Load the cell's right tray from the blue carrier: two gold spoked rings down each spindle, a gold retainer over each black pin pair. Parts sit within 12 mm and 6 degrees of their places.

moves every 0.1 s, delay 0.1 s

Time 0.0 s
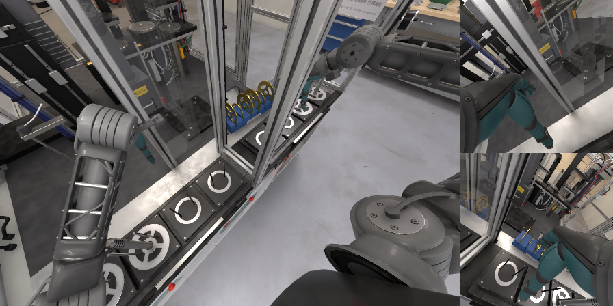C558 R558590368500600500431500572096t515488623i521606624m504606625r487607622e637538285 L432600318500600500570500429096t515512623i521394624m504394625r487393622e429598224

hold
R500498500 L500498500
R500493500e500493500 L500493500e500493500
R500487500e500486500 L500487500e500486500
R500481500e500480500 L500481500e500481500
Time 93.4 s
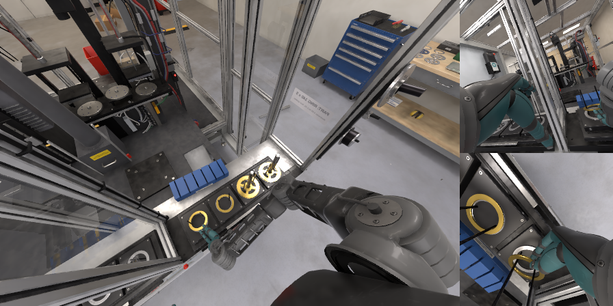C558 R472715279429530564525595483000t516541624i522554626m505553625r487549622e560637298 L468674208466573559566563460096t515512623i521394624m504394625r487393622e428616132

R498508502487500489500
R498508502487501490500
R499505501492501493500
hold
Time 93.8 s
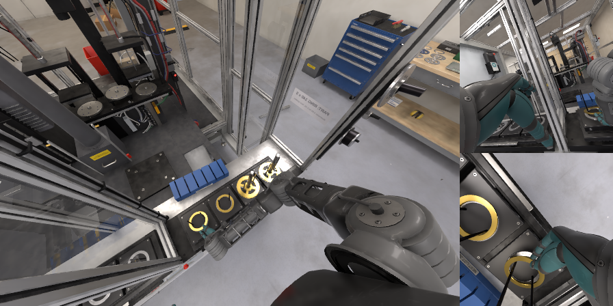C558 R472719279436552557539586466000t516541624i522554626m505554626r487548621e558635301 L468674208466573559566563460096t515512623i521394624m504394625r487393622e428616132

Rt499529485i497479490m499489494
hold
Rt499523490i498484493m500492496r501497499
Rt500508497i499494498m502497498r500499500
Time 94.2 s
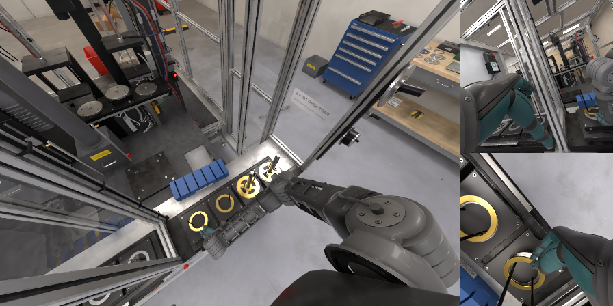C558 R472719279437553556540585465000t516541624i522554626m503554626r487548621e557635301 L468674208466573559566563460096t515512623i521394624m504394625r487393622e428616132

R501500499t500499500i500501500m502501500r500501500
R501499498t500497500i500503500m501503500r500504500
R502498498t500495500i500505500m501505500r500504500
R503499497t499491500i500509500m500508499r500512500
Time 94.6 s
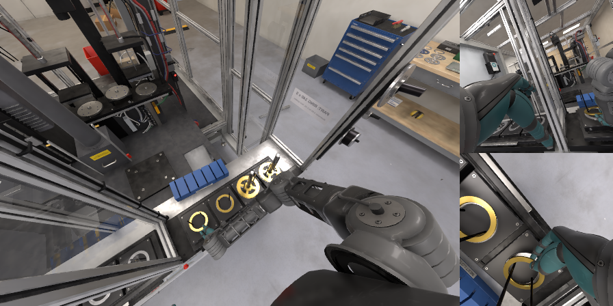C558 R472719278437553556540585465004t516539624i522557626m505557626r487551622e557635301 L468674208466573559566563460096t515512623i521394624m504394625r487393622e428616132

R504499496t499493500i499506499m499507499r500511500
R505500494t499496500i499502499r500508500
R505500494m499500499r500503500
R508499492m500498500r500501500
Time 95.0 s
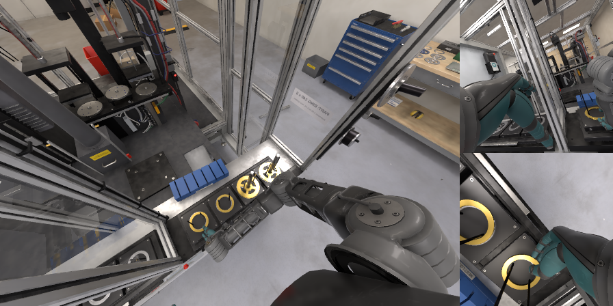C558 R474719276437553556540585465017t515532624i521563625m504565625r487562622e558635301 L468674208466573559566563460096t515512623i521394624m504394625r487393622e428616132

R509497490i500499500
R506497493m500498500
hold
hold
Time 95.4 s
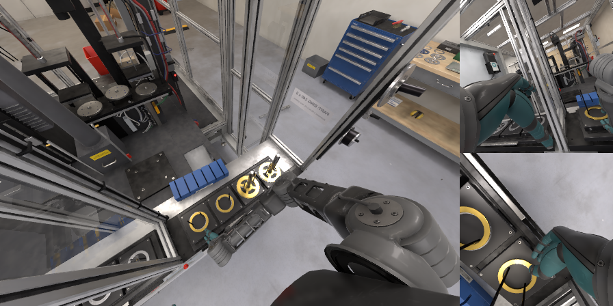C558 R477718273437553556540585465016t515532624i521562625m504562625r487562622e560635301 L468674208466573559566563460096t515512623i521394624m504394625r487393622e428616132

hold
R507493489t500494500i500506500m500506500r500507500
R515485478t500483500i500517500m500514500r500516500
R520478472m500514500
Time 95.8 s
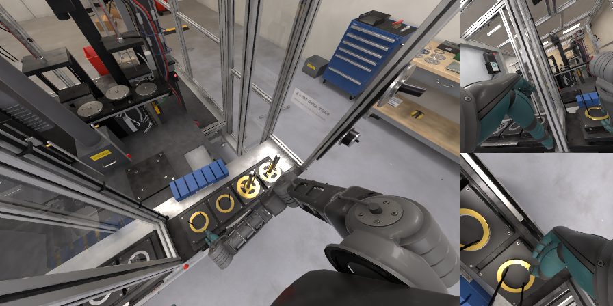C558 R479716270436553556540585465021t515529624i521565625m504565625r487566622e561636301 L468674208466573559566563460096t515512623i521394624m504394625r487393622e429616132

R521472472t500488500m500512500r500511500
R520468472
R519470472
R512482482500500500500
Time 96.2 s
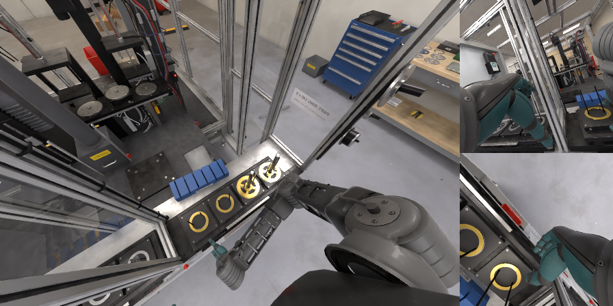C558 R488704258436553556540585465050t515515624i521579625m504579625r487579622e565637300 L468674208466573559566563460096t515512623i521394624m504394625r487393622e428616132

R504494494
hold
hold
hold
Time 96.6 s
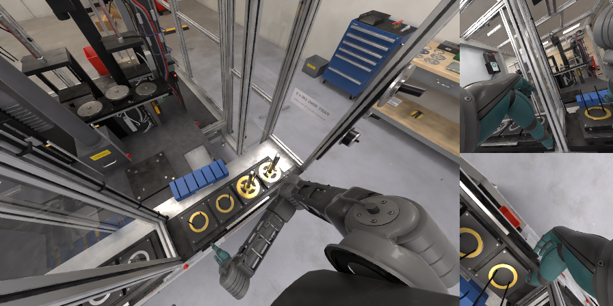C558 R490701255436553556540585465050t515514624i521579625m504579625r487580622e566637299 L468674208466573559566563460096t515512623i521394624m504394625r487393622e428616132

hold
hold
hold
hold
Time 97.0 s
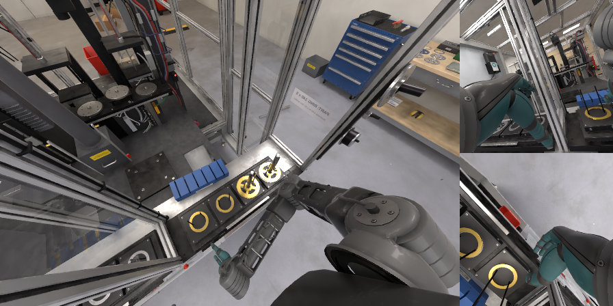C558 R490701255436553556540585465050t515514624i521579625m504579625r487580622e566637299 L468674208466573559566563460096t515512623i521394624m504394625r487393622e428616132

hold
hold
hold
hold
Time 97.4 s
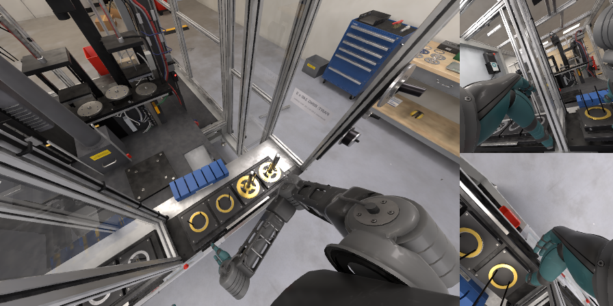C558 R490701255436553556540585465050t515514624i521579625m504579625r487580622e566637299 L468674208466573559566563460096t515512623i521394624m504394625r487393622e428616132

done
